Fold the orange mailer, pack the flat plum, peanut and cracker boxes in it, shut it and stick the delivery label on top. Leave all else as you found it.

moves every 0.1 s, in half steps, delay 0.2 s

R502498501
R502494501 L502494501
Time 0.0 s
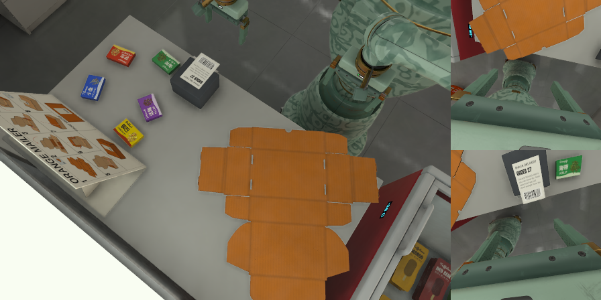C571 R498687408501600500421500562110e507648478 L573674349500600501422500562110e637624316

R501482503e500492500 L503482503e504482506
R503468503e501480503 L503468503e507466511
R503458503499500502500e504464501 L503456503499500502500e510456514
R501450503e504458500 L503450503e509454516
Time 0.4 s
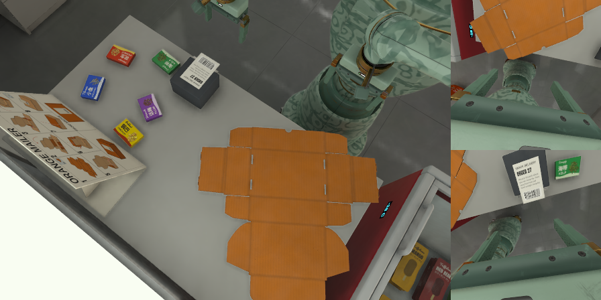C571 R499683408501600500421501562110e507645478 L573670349500600501422500562110e638620317

R502446501e504458500 L502448501e508452518
R500454500e504460500 L500454500e506456517
R500462500e504464500 L500464500e504464512
R502466501e504466501 L502468501e503466510
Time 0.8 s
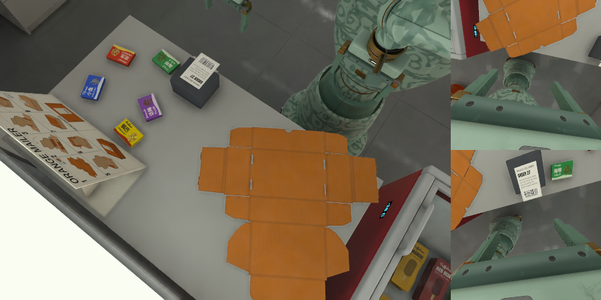C571 R499672409500600500421500562110e508636478 L574658349500600501422499562110e640610321

R503466499e504464501 L500464500e504462512
R500464500e504462500 L500462500e504462512
R500462500e504464500 L502464501e503464510
R500462500e504464500 L500464500e503462510
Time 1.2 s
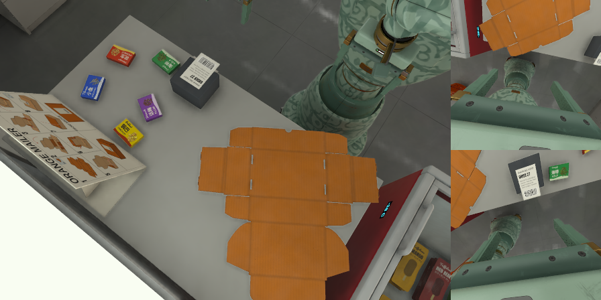C571 R499665409500600500421500562110e509630478 L574652349500600501422499562110e640604323

R500464500e504462500 L500462500e502462511
R500466500e503466499 L500466500e503464510
R501470498e503468499 L501470498e502466507
R501478498e500474500 L501478498e500472504
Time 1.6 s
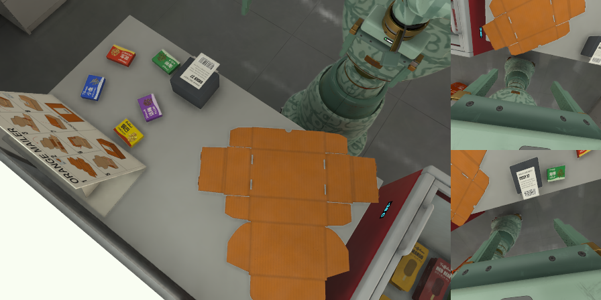C571 R499656409500600500421500562110e510619477 L574643349500600501422500562110e641593325

R500492500501500498500 L500492500501500498500
R500500500 L500500500
hold
hold
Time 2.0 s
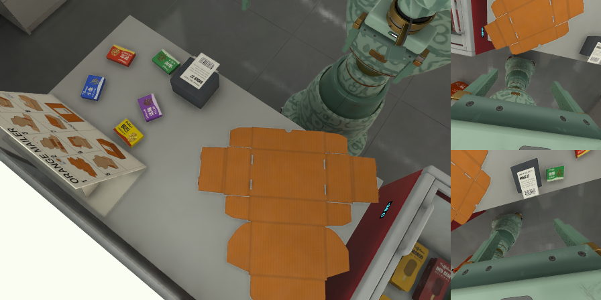C571 R498654408501600501421501562110e510616477 L573641349501600501422500562110e641590326

hold
hold
B502495505
B505487515
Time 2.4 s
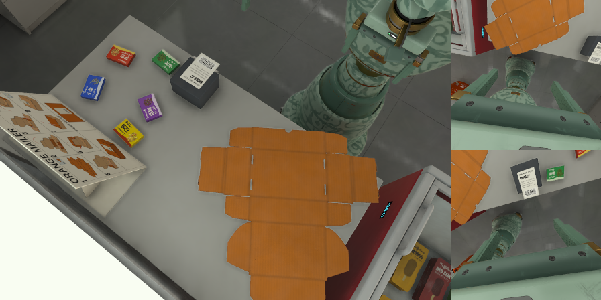C571 R499654408501600501421501562110e510616477 L574640349501600501422500562110e641590326

B508478525
B511470534
B515462543
B518455551
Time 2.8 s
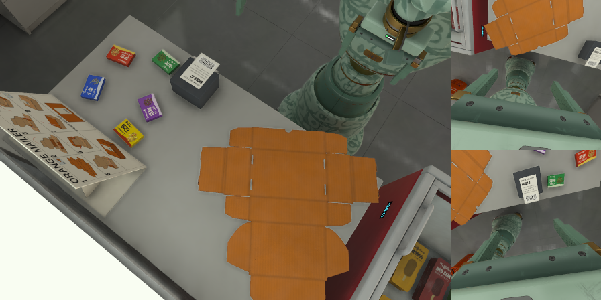C571 R491654401501600501417500556110e497616471 L570640347500600501417500557110e640590329

B521450557
B523445562
B524442566
B525440569
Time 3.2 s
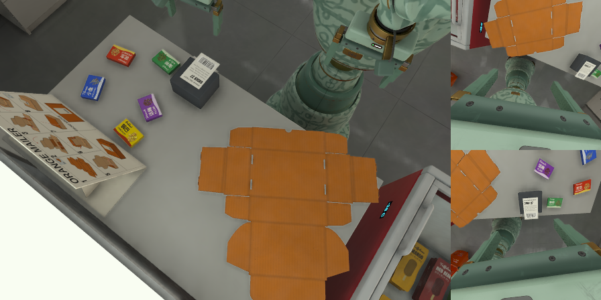C571 R475654382501600501409500541110e469616451 L562640343500600501409500541110e634590337

B525440568
B525441567
B524444564
B522448560
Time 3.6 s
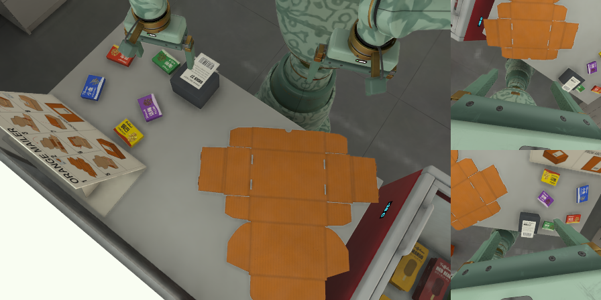C571 R460654355501600501402501521110e440616422 L554640335500600501402500521110e625590344

B520452555
B517458548
B513465540
B510474530
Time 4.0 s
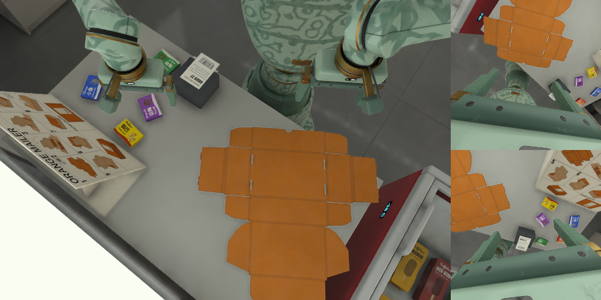C571 R453654331501600501400501504110e422616393 L549640327500600501400500504110e617590349

B507482520
B503491510
hold
L503498503
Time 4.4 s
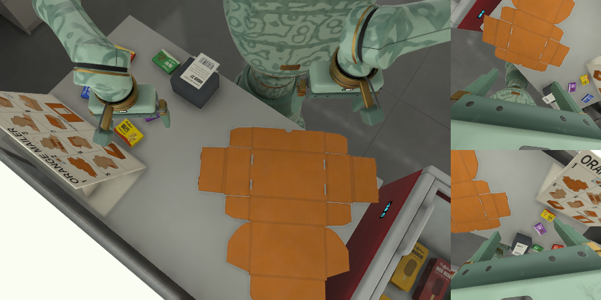C571 R451654321501600501400501497110e416616381 L547641324500600501400500497110e614590350

hold
hold
hold
hold
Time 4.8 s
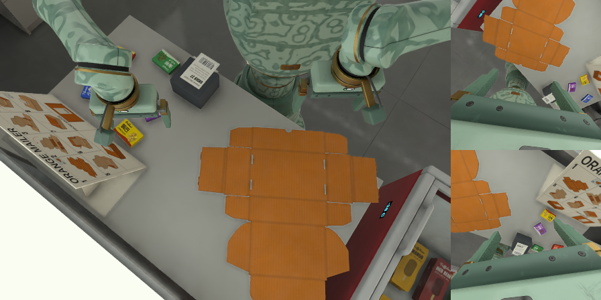C571 R452654322500600501400501497110e416616382 L547640324500600501400500498110e614590350

L499500504501498503500
L492504505504496508500
L484508509508494514500e508510495
L477510511510490519500e511512493
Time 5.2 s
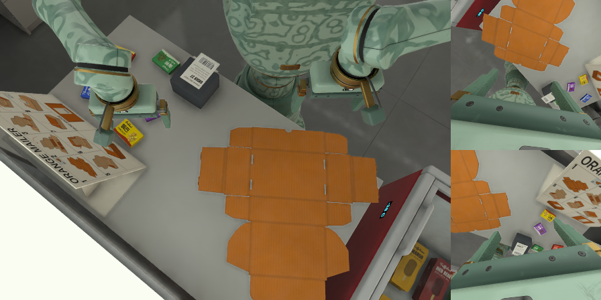C571 R452654322501600501400501497110e416616382 L546641325497600502400497496110e615591350

L471508515513486522500e514518490
L465508519520484527500e518524487
L457504522524480533500e523532485
L453498523529474537500e526534486
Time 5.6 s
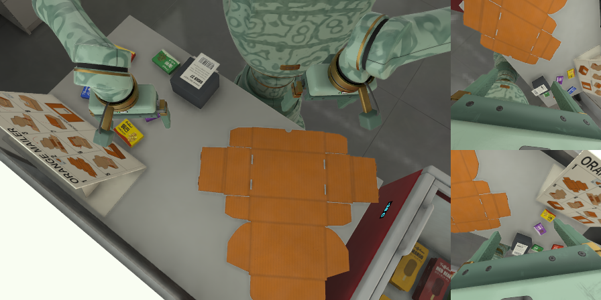C571 R452654322501600501400501497110e416616382 L540643328480597512403482485110e617595348

L448492523535468539500e528536487
L447480523542462541500e531542486
L445468520551456545500e535552486
L449456511560452546500e540554490
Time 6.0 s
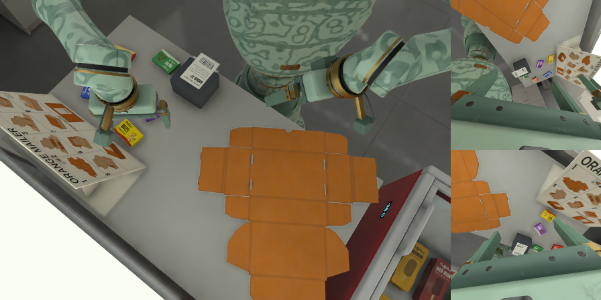C571 R452654322501600501400501497110e416616382 L528641333449582527418464455110e623603345

L456444496570448546500e538556491
L465432480579444545500e541558494
L478430462588442544500e540566496
L495430440599440544500e544568502
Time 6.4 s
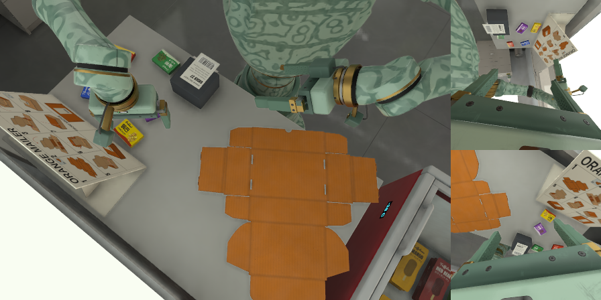C571 R452654322501600501400501497110e416616382 L518630332415543531457477413110e631614343

L514438418608440543500
L534456398612442542500
L553482381619444542500
L572510371625444543500
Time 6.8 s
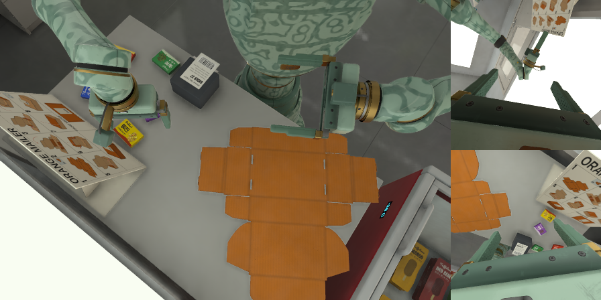C571 R452654322501600501400501497110e416616382 L521617314400497502497546411110e640628344

L589544371627444543500
L603578380627444543500
L611612399626444541500
L617640422622444539500
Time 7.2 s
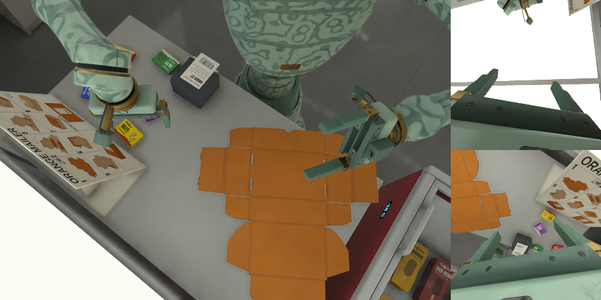C571 R452654322501600501400501497110e416616382 L536624290411487457498597475110e647639347

L618658453616442537500
L617668484611442533500
L616668516605440529500
L613660540597440521500e534528541
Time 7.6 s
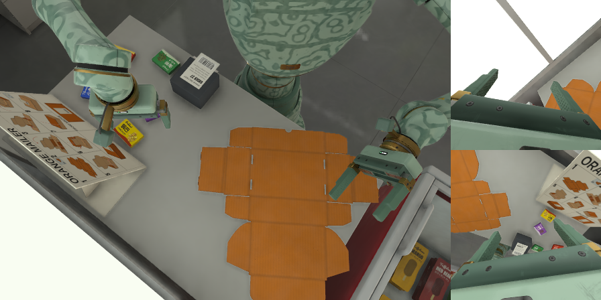C571 R452654322501600501400501497110e416616382 L565661277441527424457570558110e657653358

L609648562591440515500e532524540
L603634579583444508500e528520540
L596614592574448502500e526516540
L588596601566450499500e525512537
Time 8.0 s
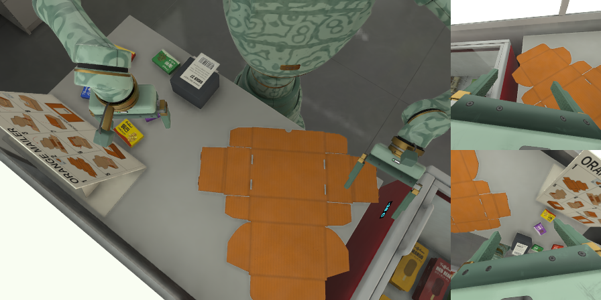C571 R452654322501600501400501497110e416616382 L586690287465566434426524563110e663658365

L581580603560454495500e522508534
L572564598552458492500e518506532
L564550592547464490500e515504529
L556536585541470488500e514504525
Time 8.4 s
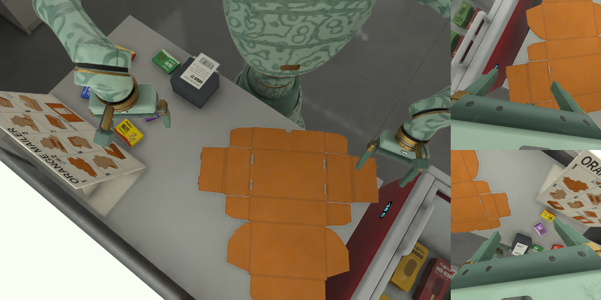C571 R452654322501600501400501497110e416616382 L605709309485592463407500537110e668661374

L548526576535476487500e512502519
L542520565528480489500e510500519
L535512554521484491500e508500518
L527508542516488491500e505500510
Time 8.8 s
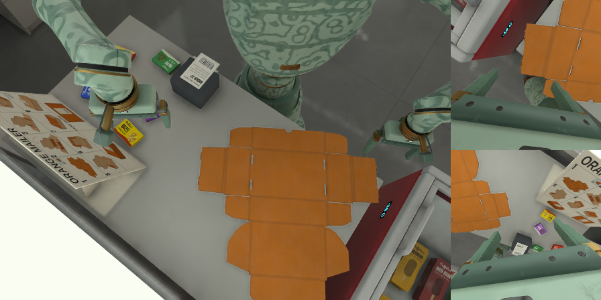C571 R452654322501600501400501497110e416616382 L616716327499599488401501516110e672662380

L519506529513492494500e502500505
L511502517508494496500
hold
L501500503501500498500
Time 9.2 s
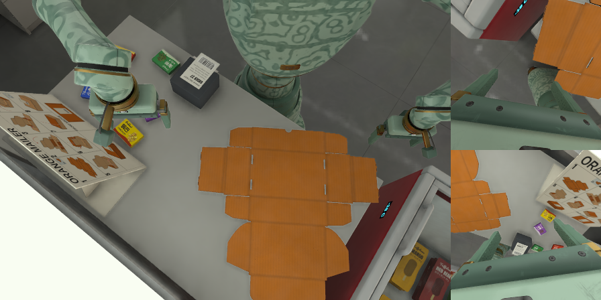C571 R452654322501600501400501497110e416616382 L622718335504600499400504508110e673662383

hold
hold
R512510496500500500496 L493502485500500500491
R525526490498500499485 L483508466500500500468
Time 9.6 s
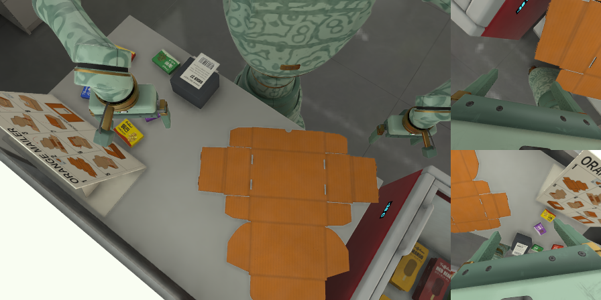C571 R452654322501600501400501497110e416616382 L622718336505600500400505507110e673661383

R543546482499502497500 L473518441
R559562475499504497488 L464524420500500500477
R568572472497502497500 L460526408
R570574473497502497489 L459526405497500501476
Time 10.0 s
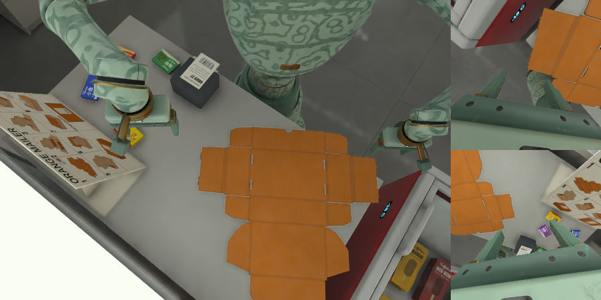C571 R459661319501600501400501498083e417617378 L617721326505600500400505507063e668665377

R570572473497504497500 L458526407
R570572473495504496488 L458526407498500499478
R570574473 L458528407
R573574472497502497488 L460530412498500499492
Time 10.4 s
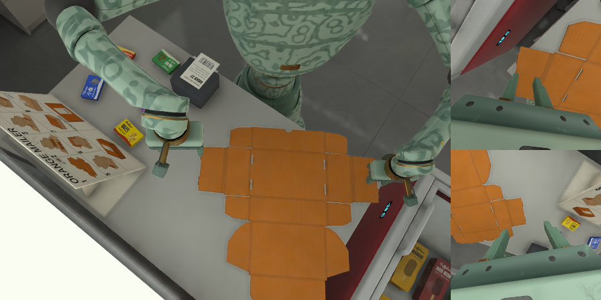C571 R474678313503600499400503501060e423621368 L608727305505600500400505507016e653671363

R571574471497504497500 L470534433
R570572473495504496489 L482538457
R572572474495502496500 L491536479
R573572472497502497488 L498530495
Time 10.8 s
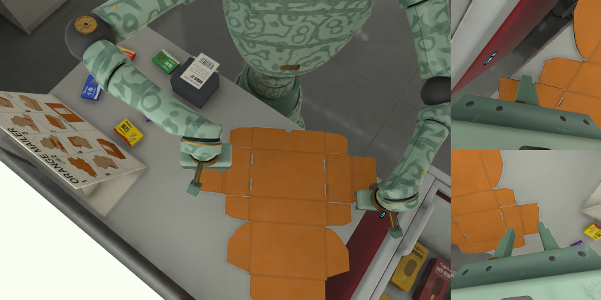C571 R492696306505600497400505503037e435628353 L601736288505600501400505507000e631673351

R571574471497504497500 L503518499
R571574471495504496489
R571576469
R570574468497502497493
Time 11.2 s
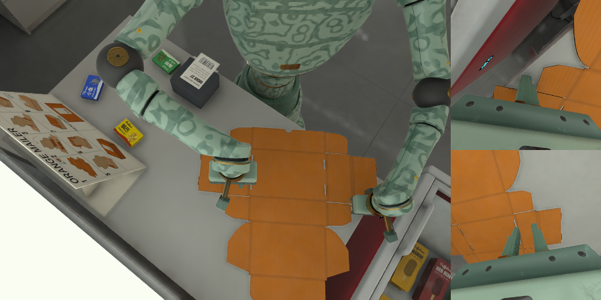C571 R508713300507600495400508505014e448638343 L600739287505600500400505507000e629673351

R568572472497504497500e569544477
R563570475497504497495e568542483
R544562480496502499500
R525552486
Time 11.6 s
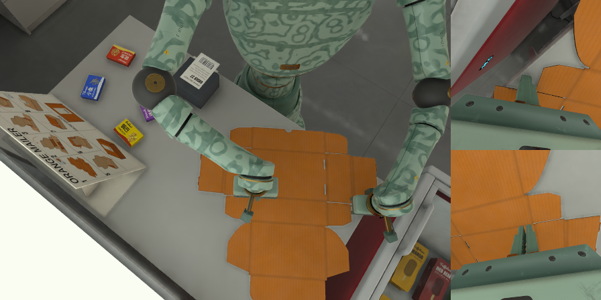C571 R521727295509599494401509507000e460646339 L600739287505600500400505507000e629673350

R510542491
R503532497
R501518498
hold
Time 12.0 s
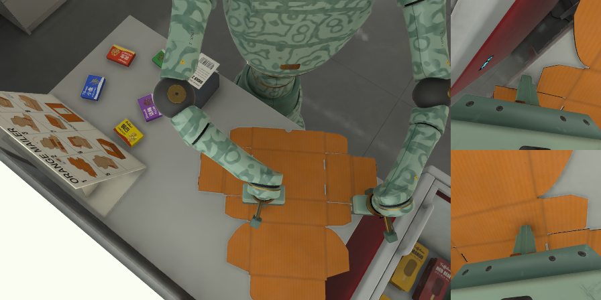C571 R526738292509599493401510507000e469654338 L600739287505600500400505507000e629673351

L501512498500500500500
hold
L498512499
L485506501
L470502501
L466502500
